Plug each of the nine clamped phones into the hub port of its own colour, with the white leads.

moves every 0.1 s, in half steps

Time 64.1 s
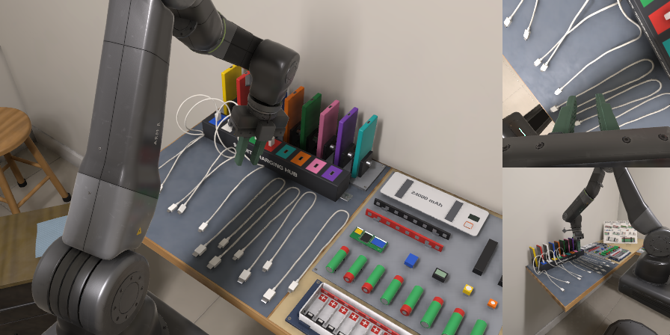C541 R490677454473595484590531531027e467553413

R452508421436544490500
R454510421436544490500
R454510421436544490500
R455514424436544493500
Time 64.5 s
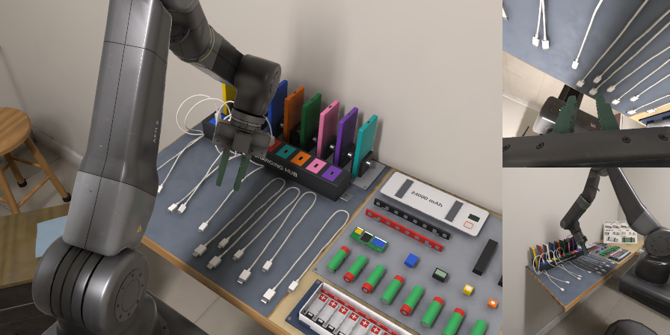C541 R481679438469581451595528486027e465557419

R454516426436544493500
R456524431437544491500
R458534437440542490500
R462544446452534494500
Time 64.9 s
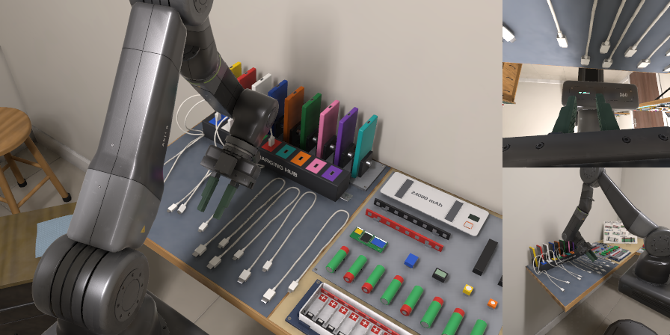C541 R471685424455557431586507449027e468568430

R470548456466522497500
R479542470483512498500
R487530480
R494514490
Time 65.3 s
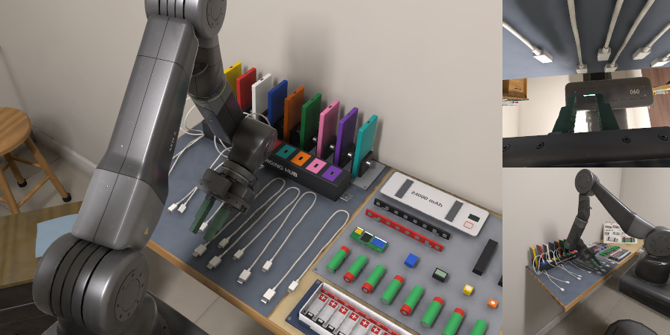C541 R468693418450549429582500442027e472577437

R496504496
R498500499
hold
R501500498
R500508500
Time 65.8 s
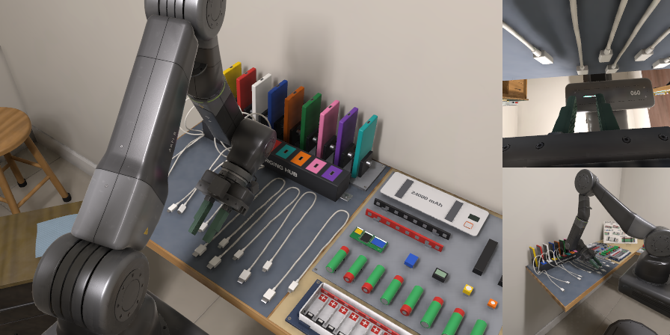C541 R467693418450550429582500442027e471577437

R500518500500502500500
R499526502500504500500
R499530502501504498500
R499530502501504498500
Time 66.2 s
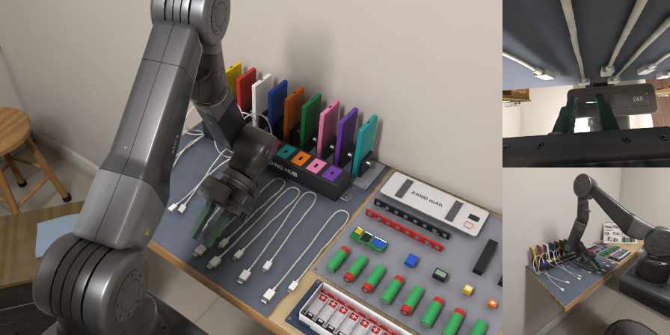C541 R467699419449550430580500441027e473582440

R500526500
R501520498
R501512498
R499506497
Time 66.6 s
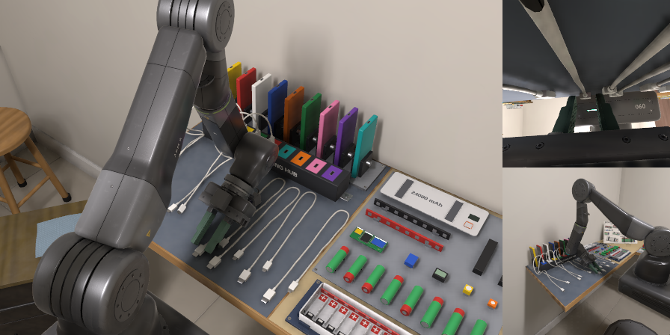C541 R467703419448550431580500440027e474585442

hold
hold
R500498500502500501473
hold
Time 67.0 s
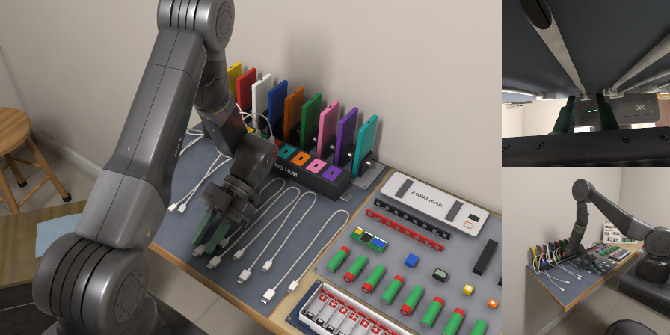C541 R467703419448550431580500440027e474585442

R499500497500500500500
R499500497
hold
hold
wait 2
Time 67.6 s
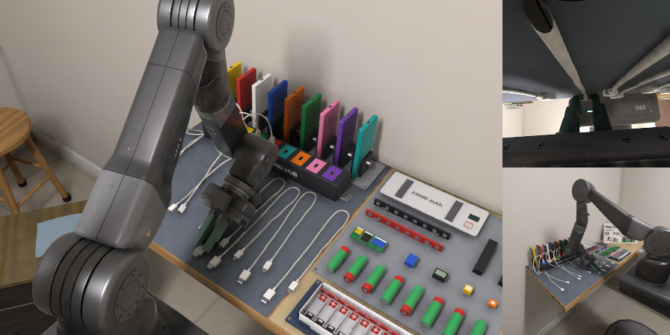C541 R467703419448550431580500440015e474586442

R501484498
R500464500502498501500
R504440504511492501500
R511426514523484503500
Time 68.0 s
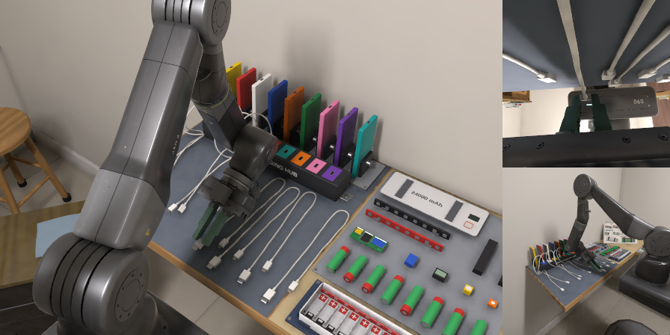C541 R468697420449552431581502442015e472579438

R523426534539472506500
R534436553554462509500
R544454564561456508500
R550470570564456507500
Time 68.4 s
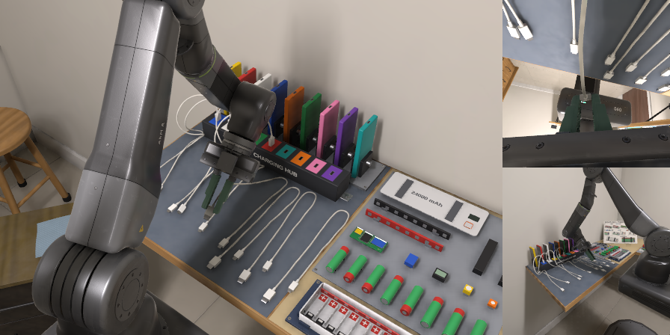C541 R474683430462573443592523469015e466562425

R554478571564456507500
R554480571564456507500
R553482569564456507500
R553484569563456509500
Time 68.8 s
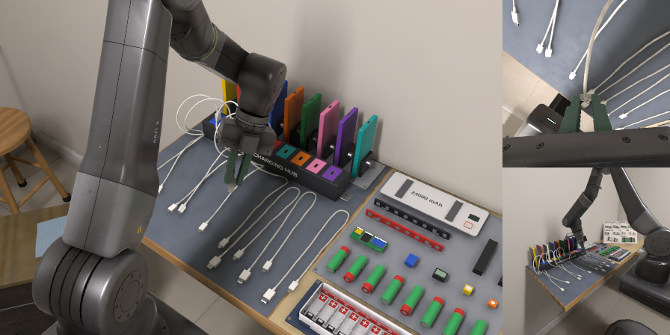C541 R486679446471591471593533513015e466555415

R555484570563456509500
R556484568564456507500
R555488565564456507500
R557494566564456507500
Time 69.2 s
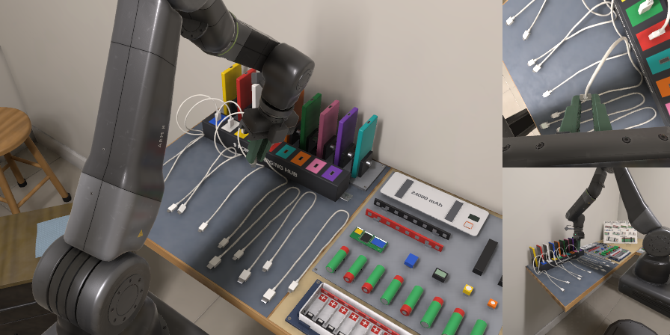C541 R497676461469595505580523556015e472553410

R562504573561458508500
R565512575555462507500
R557522569536476504500
R547528559515490501500
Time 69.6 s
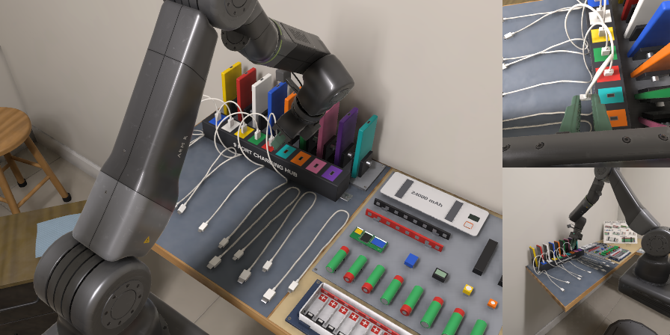C541 R511679476460587529562502579015e484562414

R531528542
R518526527
R509520513
R503514504
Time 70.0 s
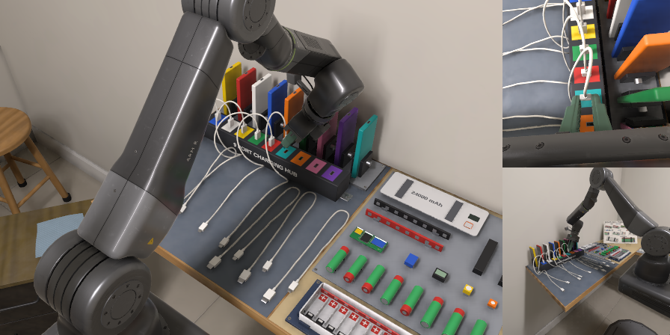C541 R516684483460586530561500579015e489569420

R500506500
hold
hold
hold
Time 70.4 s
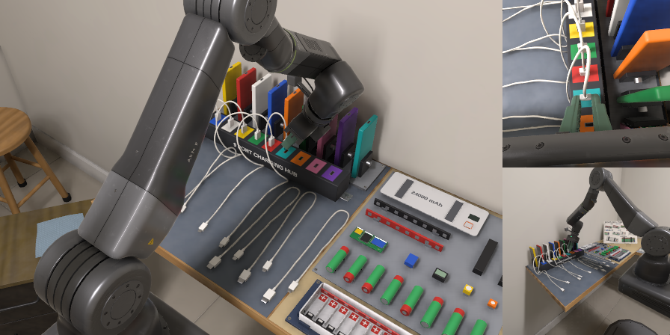C541 R516686483460587530561500579015e489569420

hold
hold
hold
hold
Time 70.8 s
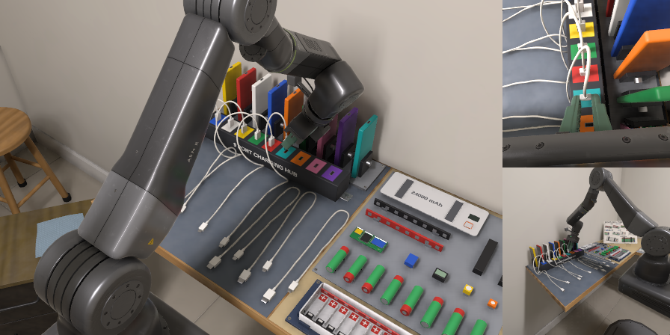C541 R516686483460587530561500579015e489569420

R498504499
R498510499
R498512499
R498508499
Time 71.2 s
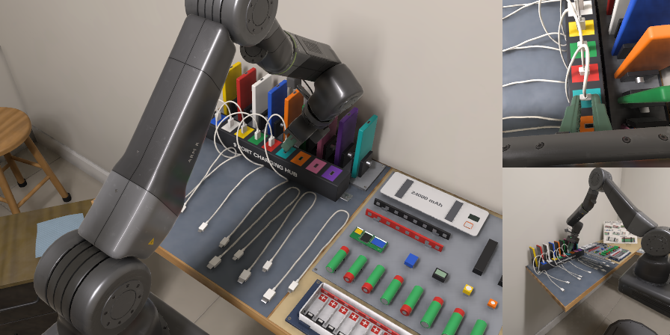C541 R516687484460587530561500579015e490570421

R498508499
R498510499
R498516499
R498520499
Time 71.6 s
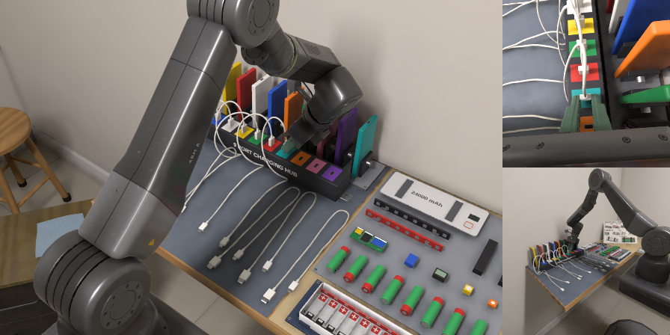C541 R516689484460586531561500579015e490571422

R498522499
R498522499
R496520498
hold
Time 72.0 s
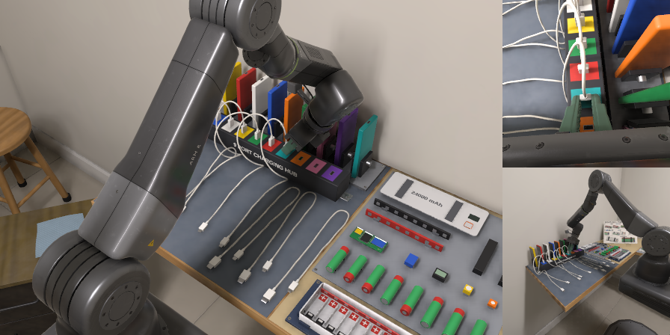C541 R516690484459586532561500579015e491572422

hold
R498510499
R498502499496500498512
hold
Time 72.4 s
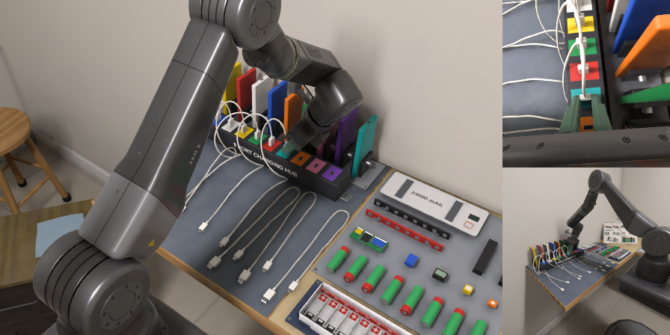C541 R516690484460586531561500579015e491572422

R496500498
hold
R500494496501500498500
R506488487
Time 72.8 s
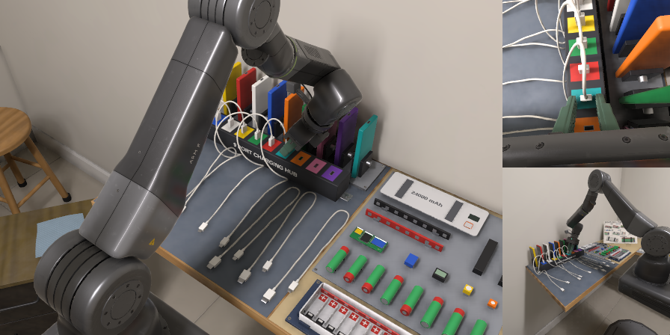C541 R516690484460587530561500579027e490572422

R509476478
R497462456
R482454437496502500500
R460452422479516498500
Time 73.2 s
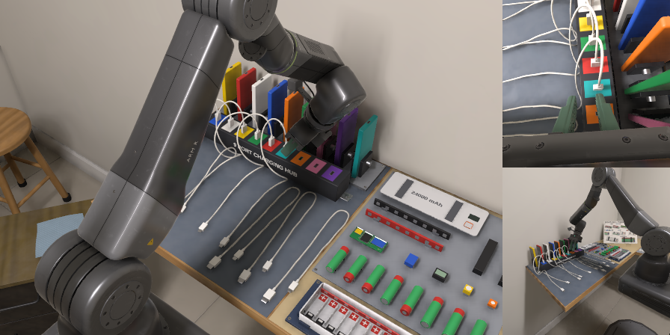C541 R515683475461587530561501579027e488565415

R445458417458530495500
R441468417444538492500
R444482419437542491500
R451494420436544490500
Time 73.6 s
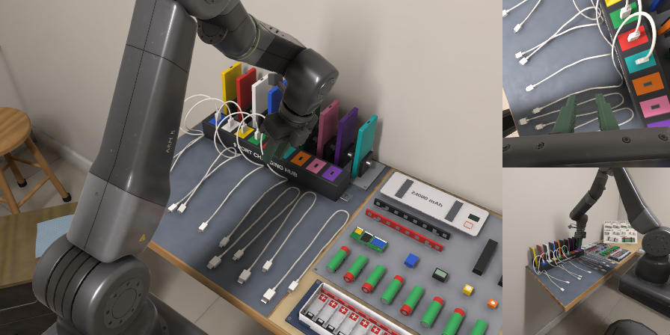C541 R506677460469594510577519561027e475554409

R452500418436544490500
R453506419435544492500
R453508419435544492500
R453510419436544490500
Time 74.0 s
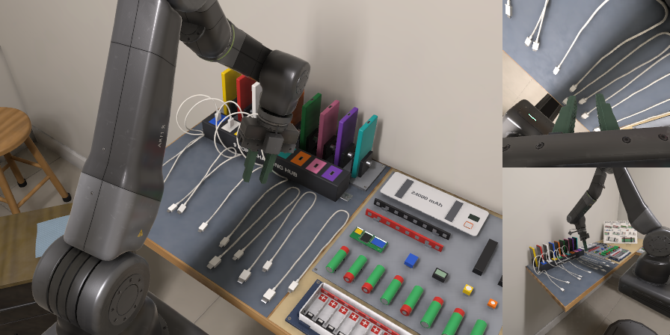C541 R495677441472591471593533514027e470554412

R452510421436544490500
R453512423436544490500
R457516425435544492500
R457526429436544493500
